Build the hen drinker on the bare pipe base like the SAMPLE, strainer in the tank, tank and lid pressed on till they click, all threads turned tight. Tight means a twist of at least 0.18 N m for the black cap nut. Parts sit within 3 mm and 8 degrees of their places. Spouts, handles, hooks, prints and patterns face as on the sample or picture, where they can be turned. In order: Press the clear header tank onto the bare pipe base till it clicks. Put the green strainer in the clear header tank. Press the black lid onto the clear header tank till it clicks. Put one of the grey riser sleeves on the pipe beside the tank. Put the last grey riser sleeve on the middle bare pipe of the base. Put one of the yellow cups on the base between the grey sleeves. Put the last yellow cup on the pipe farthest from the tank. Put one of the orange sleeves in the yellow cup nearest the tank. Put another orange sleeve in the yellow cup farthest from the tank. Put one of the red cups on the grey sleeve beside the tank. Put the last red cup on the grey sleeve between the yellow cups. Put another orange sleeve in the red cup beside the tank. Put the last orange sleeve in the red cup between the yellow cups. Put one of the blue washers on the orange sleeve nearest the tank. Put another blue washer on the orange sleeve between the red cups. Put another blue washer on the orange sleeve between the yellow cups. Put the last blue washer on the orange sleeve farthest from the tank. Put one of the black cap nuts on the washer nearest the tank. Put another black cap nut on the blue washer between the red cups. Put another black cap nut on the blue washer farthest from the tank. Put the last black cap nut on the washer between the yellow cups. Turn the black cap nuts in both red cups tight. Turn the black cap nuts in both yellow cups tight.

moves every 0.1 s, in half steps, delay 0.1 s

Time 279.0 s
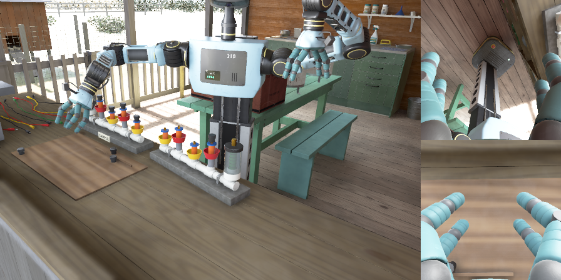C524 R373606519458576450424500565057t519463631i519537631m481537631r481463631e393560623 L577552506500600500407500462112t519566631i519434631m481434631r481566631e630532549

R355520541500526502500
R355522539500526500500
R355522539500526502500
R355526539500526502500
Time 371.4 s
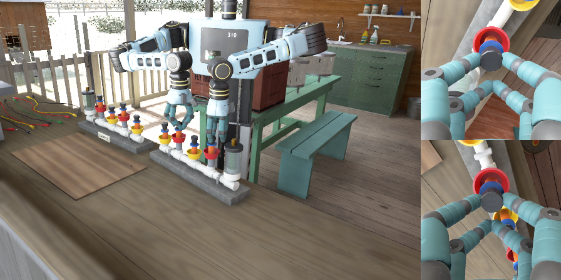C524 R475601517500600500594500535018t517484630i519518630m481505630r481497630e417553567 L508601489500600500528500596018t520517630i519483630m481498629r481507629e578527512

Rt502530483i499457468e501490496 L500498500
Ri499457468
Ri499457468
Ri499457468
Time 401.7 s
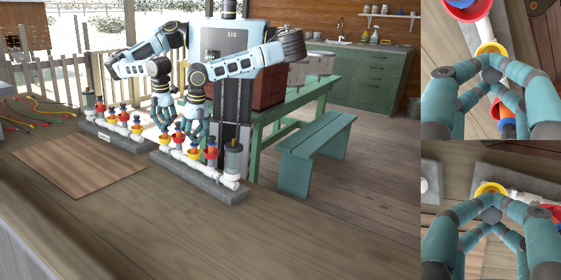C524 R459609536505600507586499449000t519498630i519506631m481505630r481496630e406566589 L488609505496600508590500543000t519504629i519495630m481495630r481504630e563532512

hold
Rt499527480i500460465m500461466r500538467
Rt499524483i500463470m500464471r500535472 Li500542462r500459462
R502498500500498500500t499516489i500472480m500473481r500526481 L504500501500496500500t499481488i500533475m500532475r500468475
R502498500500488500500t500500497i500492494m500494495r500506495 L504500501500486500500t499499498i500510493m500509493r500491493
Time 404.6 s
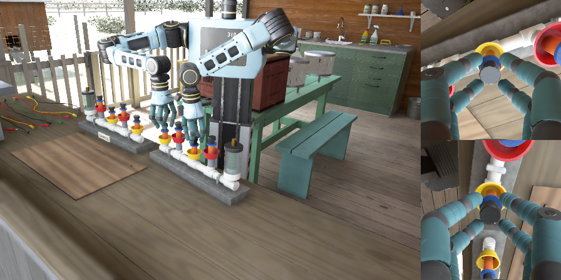C524 R459609536508600497465500406018t519483631i519517631m481517631r481483631e399549590 L488609505507600505559500419018t518517631i519483631m481483631r481517631e551518517

R502498498500336500500 L504500499502336500500
R502498498500344498500 L504498499502344500500
R504500501500386498500 L504498501502386500500
R504498501500432498500 L504498503500434500500
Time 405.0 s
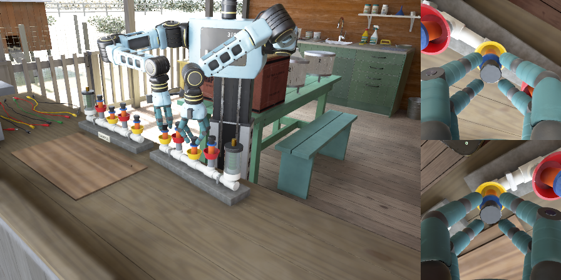C524 R459609536508600503539500408018t519483631i519517631m481517631r481483631e400548588 L488609505501600508598500483018t518517631i519483631m481483631r481517631e552516518

L504498503
R502498502
hold
hold
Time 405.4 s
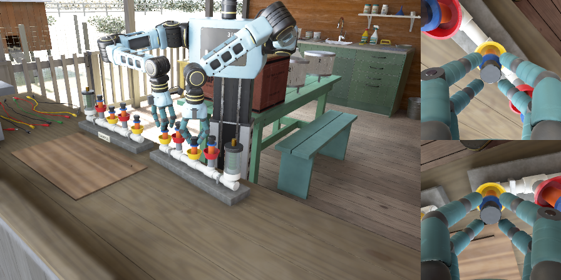C524 R459609536508600505557500418018t519483631i519517631m481517631r481483631e400548587 L488609505500600508600500502018t518517631i519483631m481483631r481517631e552514518

R502500500500502502500t500506500i500495500m500495500r500504500 Lt500494500i500505500m500505500r500495500
R502500500500504502500 L502500500500502500500
Rt500506500i500495500m500495500r500504500 L502500502500504500500t500494500i500505500m500505500r500495500
R502498500500504500500t500506500i500495500m500495500r500504500 Lt500494500i500505500m500505500r500495500
R502498502500504500500t500506500i500495500m500495500r500504500 L502500502500506500500t500494500i500505500m500505500r500495500
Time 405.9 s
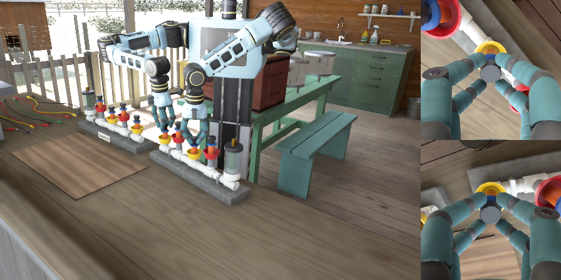C524 R459609536507600505556500417007t519489631i519513631m481513631r481487631e400548587 L488609505500600508600500501007t518511631i519488631m481488631r481512631e552514518

R502498502500506500500t500506500i500495500m500495500r500504500 Lt500499500i500505500m500505500r500495500
Ri500495500m500495500r500504500 L502498500500506500500i500505500m500505500r500495500
R502500500500506500500i500495500m500495500r500504500 Lt500499499i500501500m500503500r500497500
R502500500500506500500i500499500r500504500 L504498501500506500500t500487495i500514493m500514493r500486493
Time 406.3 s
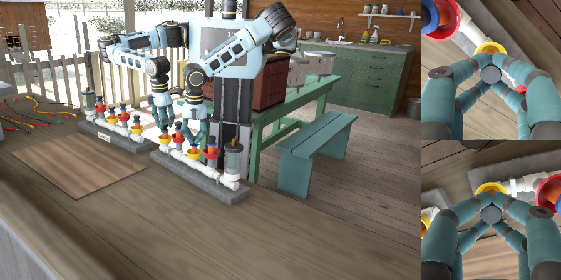C524 R459609536507600505554500416000t519494632i519509631m481508631r481491631e400548587 L488609505500600508600500499002t519509632i519491631m481493631r481508631e552515518

R502500500500516500500t499503499i500497499m500498499r500501500 L504500501500516500500t500481491i500523486m500522486r500477486
R502500502500556500500t499512493i500482491m500483491r500515492 L502500500500556502500
R502500502500600502500t500519489i500472483m500473483r500525484 L502498500500600502500t500482490i500526483m500525483r500474483
R502500502500636502500t500523485i500467477m500468477r500531479 L502498500500636500500t500480487i500530479m500529479r500471479
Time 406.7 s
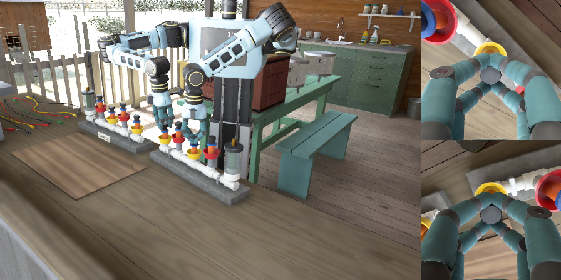C524 R459609536508600504545500411000t519495632i519507632m481506631r481493631e400548587 L488609505501600508599500489000t519504630i519494630m481495630r481505630e552515518

R502498502500654502500t500526482i500462470m500464471r500535473e492502517 L500498500500654500500t500477485i500534475m500533475r500467475
R502498502498660502500t499528480i500460466m500461466r500538469 L500498502500660500500t499475483i500537471m500536471r500464471e494516499
R502498502498664502500t499530477i500457461m500459461r500540464 L502498502500662500500t499473481i500540466m500539466r500461466
R502498502498664500500 L502498502500664500500t499472479i500541463m500540463r500460463
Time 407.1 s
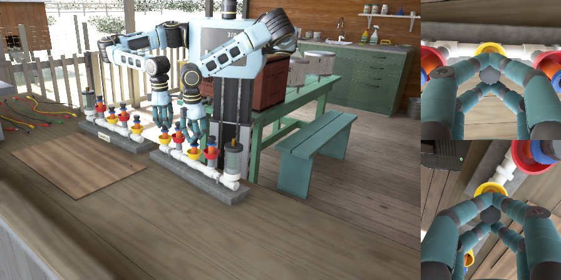C524 R459609536508600497470500405000t519497630i519506631m481504631r481495630e399549590 L488609505506600506563500422000t519503630i519494630m481495630r481505630e551519517

R502498502500664500500 L502498502498664500500
R504498503500664500500 L502498502500664500500
R504498503500664502500i500458461 L504498503500664500500
R506498501500664502500 L504498503500664500500
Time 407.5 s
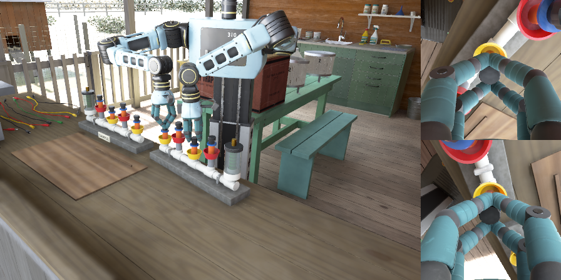C524 R459609536502600492403500474000t519497630i519506631m481504631r481495630e400551590 L488609505508600498468500405000t519503629i519494630m481496630r481505630e552521516

R506500501500664502500 L505498503500662502500e522502492
R506500501500664502500 L505498503500662502500
R504498499498664502500 L506498501500662502500
R504498499500664502500e517518477 L506500501498664500500
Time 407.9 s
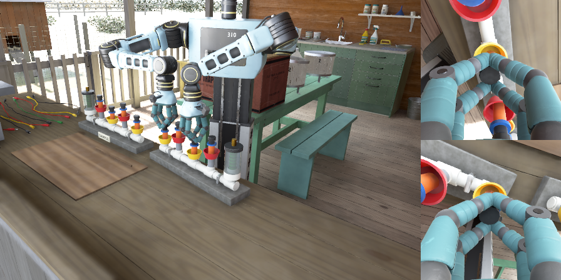C524 R459609536496600493413500549000t519497630i519506631m481504631r481495630e401554588 L488609506504600493411500454000t519503629i519494630m481496630r481505630e555521515

R502498498500664502500 L506500499498664500500
R502500498500664502500 L506498499500664500500
R503500496500664502500 L506498499500664500500
R500500498500664502500 L504498499500664500500e528520492
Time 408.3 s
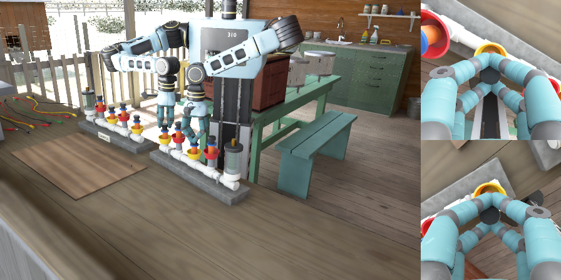C524 R459609536492600499495500600000t519497630i519506631m481504631r481495630e405558585 L488609506496600493414500551000t519503629i519494630m481496630r481505630e561524513

R500498498500664502500 L504500499500662502500
R500498498502664502500 L505500497500662502500
R500500498502664502500 L505500497500662500500
R498500500502664502500 L503498496500664500500e505524497
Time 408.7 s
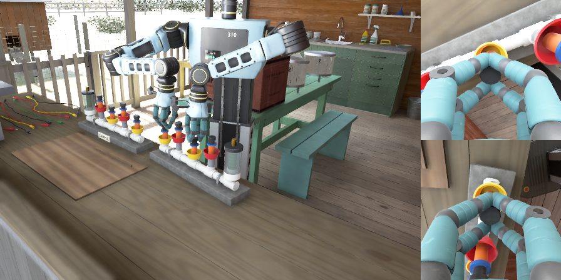C524 R459609536494600505567500575000t519497630i519506631m481504631r481495630e406561584 L488609506492600498474500597000t519503629i519494630m481496630r481505630e564526513

R498500500500664502500 L502498498500664500500
R498500502500664502500 L502498498500664500500
R498500502500656502500 L502500498500654500500
R500498502500614500500 L502500498500614500500
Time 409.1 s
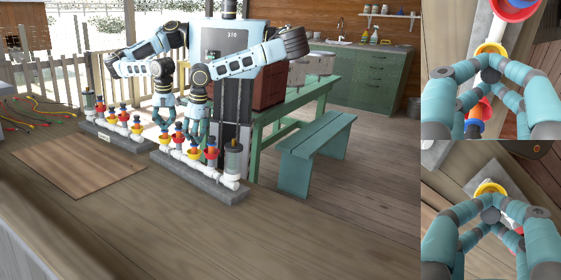C524 R459609536500600508600500495000t519497630i519506631m481504631r481495630e407564586 L488609506493600505559500581000t519503629i519494630m481496630r481505630e564530512

R500498502500566500500 L502500498502566500500
hold
hold
hold
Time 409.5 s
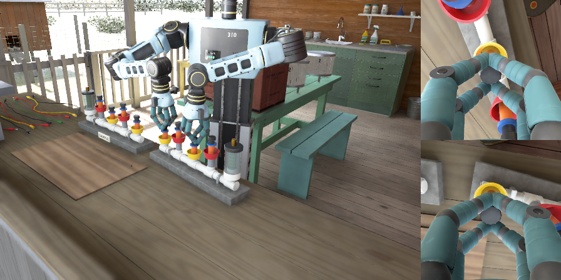C524 R459609536505600507585500447000t519497630i519506631m481504631r481495630e406566589 L488609505496600508591500542000t519503629i519494630m481496630r481505630e563533512

hold
R502500502500496500500t500529478m500460462r500539465 L502498500500496500500t500473480i500540464m500539464r500461464
R502500502500486500500t500520486i500467474m500468475r500530477 L502498500500484500500t500481487i500532476m500530476r500469476
R502498502500444500500t500502496i500490492m500491493r500508494 L502498500500444500500t500499497i500510493m500508493r500492493e502488500
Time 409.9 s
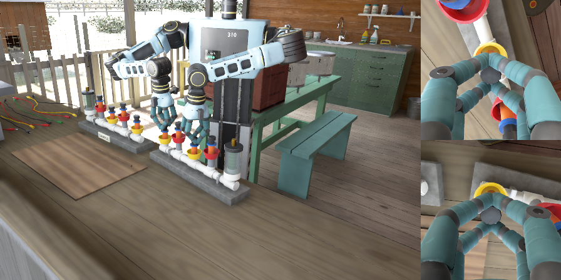C524 R459609536505600507586500448000t519497630i519506631m481504631r481495630e406566589 L488609505496600508590500543000t519503629i519494630m481496630r481505630e563532512

R502498502500398500500t499488501i500508500m500510500r500490501 L504498501500396500500t499512501i500491500m500490500r500510500
R502498500500360500500t499487501i500511500m500513500r500488501 L504498501500360500500t499513502i500489501m500488501r500512501
R504498501502344500500r500490502 L505498503500342500500i500489502m500489502
R506498501502338500500i500507501m500508501 L504498503500336500500
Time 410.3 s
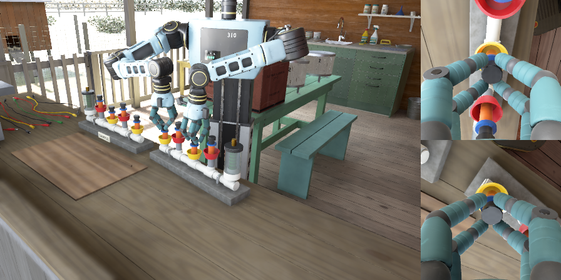C524 R459609536500600508600500498010t518486630i519513630m481512630r481487630e406565587 L488609505493600504557500582010t518514630i519487630m481488630r481513630e564530512

R505498503502336500500m500503501e497472483 L503500505500336500500e495474505
R504498503500336498500 L501498504500336502500
R501498504500336498500 L501498504500336502500
R501498504500336498500 L501498504500334500500
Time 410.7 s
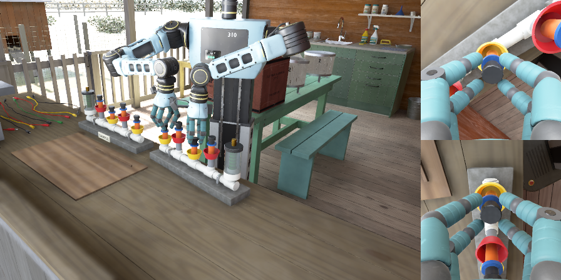C524 R459609536493600505564500576018t518483631i519517631m481517631r481484631e406561584 L489609505492600497472500596018t518517631i519483631m481483631r481517631e564526512

R501498504500336500500 L501500504502334500500e472480508
R502500502500336500500 L501500504500334500500
R502500502500336500500 L502498502500334500500
R501500504500336500500 L500498502500336500500
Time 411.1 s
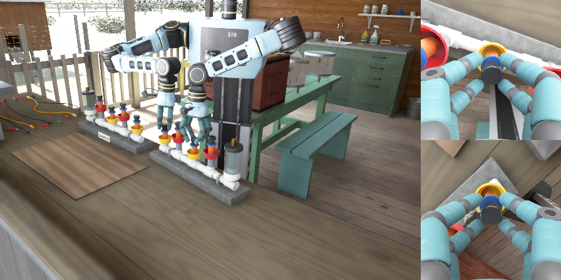C524 R459609536491600498481500598018t518483631i519517631m481517631r481483631e404557585 L489609505497600493407500537018t518517631i519483631m481483631r481517631e561523514

R501498504500334498500 L500498502500336500500
R501498504500334498500 L500498502500336500500e465492511
R502498502500334498500 L500498502498334500500
R500498502500336500500 L500498500498334500500
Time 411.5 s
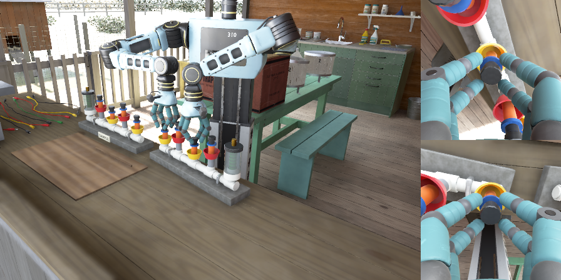C524 R459609536497600492406500535018t518483631i519517631m481517631r481483631e401553588 L488609506505600494419500441018t518517631i519483631m481483631r481517631e555521516

R500498502500336500500 L502500500500334500500
R500498500500336498500 L502498498500336500500
R500500500500336498500e492480507 L502500498500336500500
R500498500500336498500 L502498498500336500500
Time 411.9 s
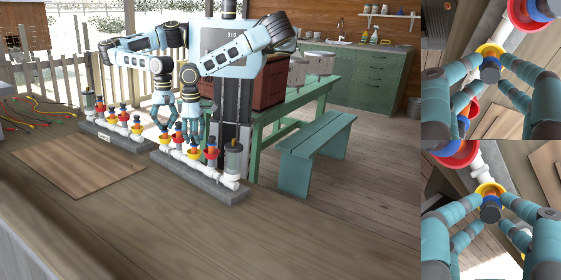C524 R459609536503600492409500459018t518483631i519517631m481517631r481483631e400551590 L488609505508600499485500401018t518517631i519483631m481483631r481517631e552520516

R502498500500334498500 L502498500500336500500e491488506
R502498500500334498500 L504498501500336500500
R502498500500334498500 L504498501500336500500
R502498500500336498500 L504498499500336500500
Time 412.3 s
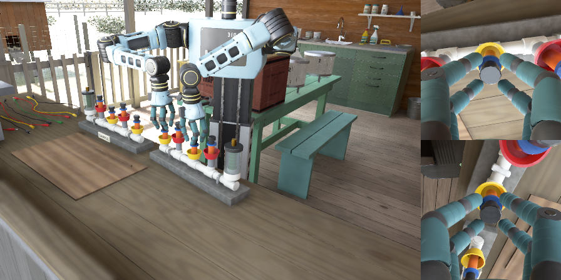C524 R459609536508600498475500403018t518483631i519517631m481517631r481483631e399549590 L488609505506600505568500426018t518517631i519483631m481483631r481517631e551518517

R504498499500344498500 L504500501502344500500
R504498499500386500500 L504498501502384500500
R504498501500432500500
L504498501500472500500
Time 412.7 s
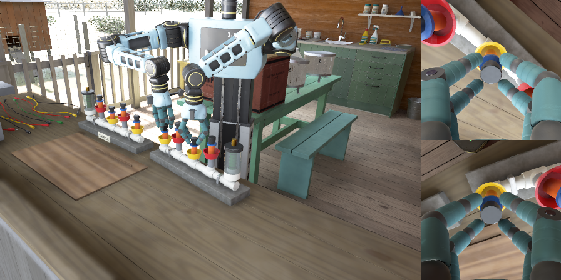C524 R459609536507600505550500413018t518483631i519517631m481517631r481483631e400548587 L488609505501600509600500495018t518517631i519483631m481483631r481517631e551515518

hold
hold
hold
R502500500500502500500t500504501i500495500m500494500r500505500 Lt500495500i500505500m500504500r500496500
R502500500498504500500 L504500503500504502500
